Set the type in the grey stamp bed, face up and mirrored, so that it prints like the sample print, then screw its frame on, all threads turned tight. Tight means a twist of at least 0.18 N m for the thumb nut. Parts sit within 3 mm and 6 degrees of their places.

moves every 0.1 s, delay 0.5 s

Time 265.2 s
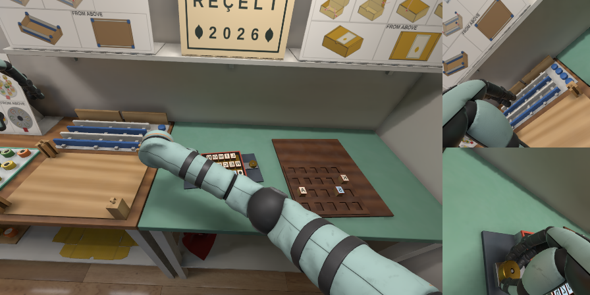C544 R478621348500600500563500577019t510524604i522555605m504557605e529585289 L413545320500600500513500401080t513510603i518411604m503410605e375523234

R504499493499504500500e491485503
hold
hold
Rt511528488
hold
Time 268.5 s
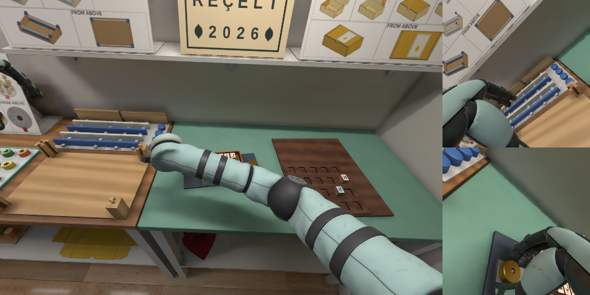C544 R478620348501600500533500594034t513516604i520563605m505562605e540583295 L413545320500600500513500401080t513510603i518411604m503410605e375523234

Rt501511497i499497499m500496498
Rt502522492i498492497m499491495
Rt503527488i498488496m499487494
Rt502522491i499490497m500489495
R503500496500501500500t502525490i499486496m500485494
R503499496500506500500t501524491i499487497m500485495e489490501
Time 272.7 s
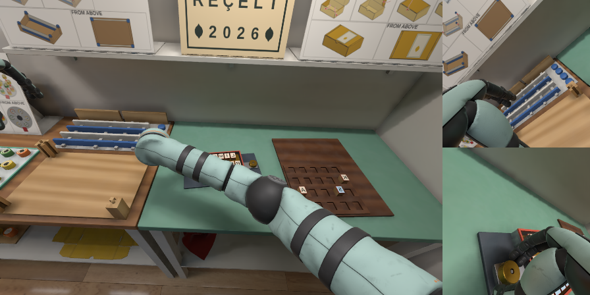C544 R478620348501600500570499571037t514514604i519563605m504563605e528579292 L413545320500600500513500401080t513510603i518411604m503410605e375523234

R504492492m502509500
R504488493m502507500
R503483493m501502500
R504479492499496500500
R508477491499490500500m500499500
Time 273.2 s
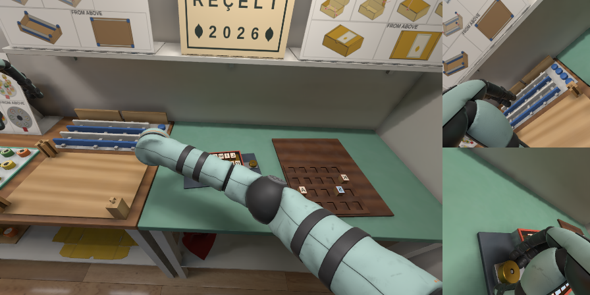C544 R478620348501600500570499571036t514514604i519564606m503562605e528579292 L413545320500600500513500401080t513510603i518411604m503410605e375523234

R520477490499485500500
R533477490500483500500e545495518
R542480489500482500500e558488521
R547483488499481500500e559492514
R548483489498481500500e554501504
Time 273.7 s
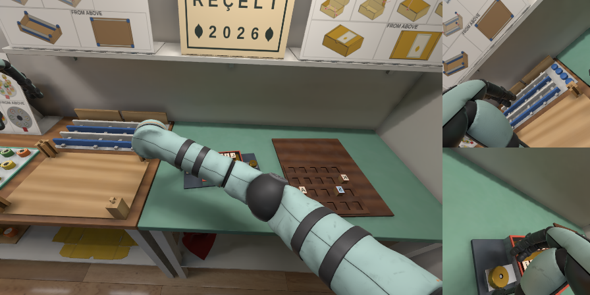C544 R478613348500600500568500573050t513508604i520570606m506572605e529577293 L413545320500600500513500401080t513510603i518411604m503410605e375523234

R548483490499482499500
R547484490499482499500
R546484491499481500500
R543485492499481500500e539508487
R539487494499482499500e531509486
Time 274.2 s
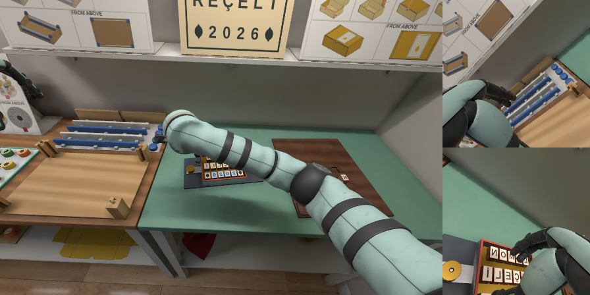C544 R494602345499600501541499591050t513508604i520571606m506571605e555577300 L413545320500600500513500401080t513510603i518411604m503410605e375523234

R530490495499485499500
R522492496500488500500
R512496497
hold
hold
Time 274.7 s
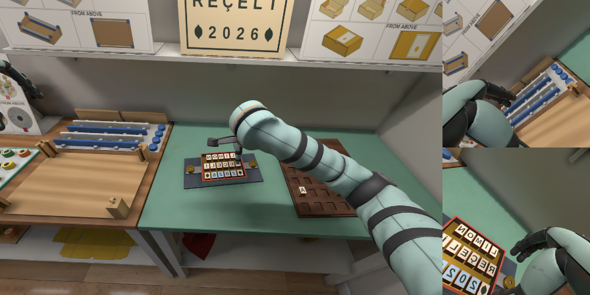C544 R518593342499600501506499600050t513508604i520571606m506571605e584579295 L413545320500600500513500401080t513510603i518411604m503410605e375523234

R500499497500500500500
R500499497
hold
hold
hold
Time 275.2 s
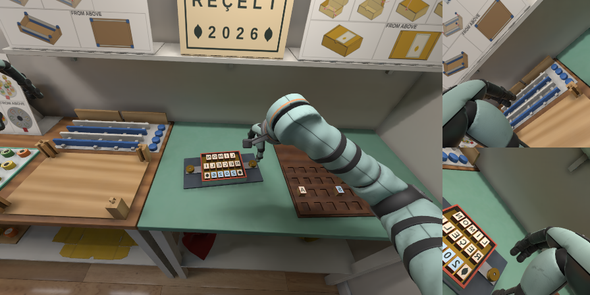C544 R528590341500600501488499599050t513508604i520571606m506571605e594580290 L413545320499600500513500401080t513510603i518411604m503410605e375523234

hold
hold
hold
hold
hold
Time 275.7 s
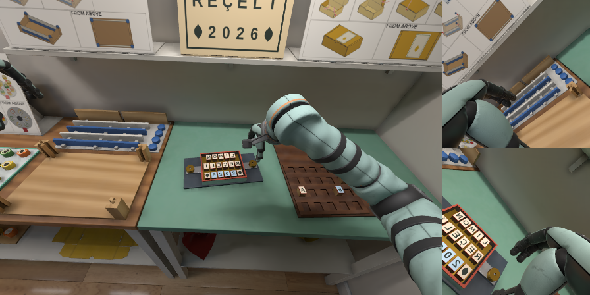C544 R528590341500600501488499599050t513508604i520571606m506571605e594580290 L413545320499600500513500401080t513510603i518411604m503410605e375523234

hold
hold
hold
hold
hold
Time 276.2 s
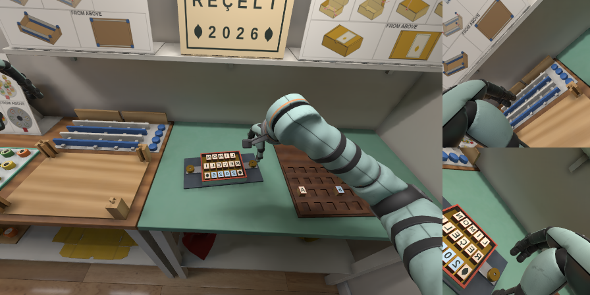C544 R528590341500600500488500599050t513508604i520571606m506571605e594580290 L413545320499600500513500401080t513510603i518411604m503410605e375523234

done
